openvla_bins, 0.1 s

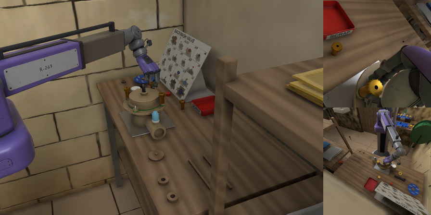R -42 -107 1320, -2 83 55, 70 41 -59, 19, tips 15 29 122, 24 64 123, 6 63 123, -8 28 65, -17 31 56. Base. Camera 694, -4 -87 -49

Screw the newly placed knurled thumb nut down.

129 128 128 129 166 149 11 128 128 128 128 128 128 128 128 128 128 128 128 128 128 128 128 128 128
